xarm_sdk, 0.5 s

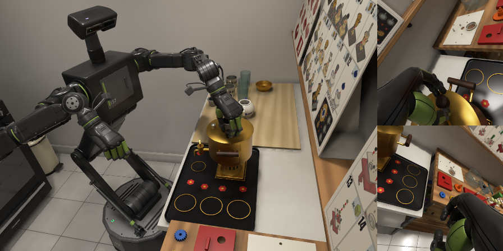R 392 -301 256, 0 0 -100, 100 0 0, 8, tips 17 31 106, 18 64 108, 7 43 74, -10 41 66, -22 39 60. L 647 -14 250, -2 1 -100, -95 31 2, 27, tips 16 -27 125, 24 -68 125, 6 -70 125, -10 -40 61, -22 -39 55. Base. Camera 1024 -708 827, -51 65 -56, 83 55 -12
right.set_servo_cartesian([391.8, -300.7, 256.4, -179.8, 0.0, 90.2])
right.set_gripper_position(66)
right.move_thumb(17.5, 30.8, 106.2)
right.move_index(17.6, 63.6, 107.8)
right.move_middle(6.6, 43.0, 73.9)
right.move_ring(-10.2, 40.5, 66.1)
right.move_little(-21.7, 38.8, 59.5)
left.set_servo_cartesian([647.3, -13.9, 249.9, 178.7, 0.0, -108.3])
left.set_gripper_position(240)
left.move_thumb(15.7, -26.8, 124.6)
left.move_index(24.2, -67.8, 125.1)
left.move_middle(6.5, -69.9, 124.9)
left.move_ring(-10.0, -40.5, 61.5)
left.move_little(-21.6, -38.8, 55.2)
base.move(0.0, 0.0, 0.0)

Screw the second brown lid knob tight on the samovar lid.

right.set_servo_cartesian([391.7, -301.0, 256.4, -179.8, 0.0, 90.2])
right.set_gripper_position(68)
right.move_thumb(16.8, 30.7, 106.9)
right.move_index(17.6, 63.5, 107.7)
right.move_middle(6.6, 43.0, 74.1)
right.move_ring(-10.2, 40.6, 66.3)
right.move_little(-21.5, 38.8, 59.5)
left.set_servo_cartesian([648.8, -15.8, 250.6, 179.6, 0.4, -57.6])
left.set_gripper_position(160)
left.move_thumb(14.8, -30.5, 124.2)
left.move_index(23.2, -64.2, 125.1)
left.move_middle(6.5, -66.1, 124.9)
left.move_ring(-10.0, -40.5, 66.5)
left.move_little(-20.6, -38.8, 59.2)
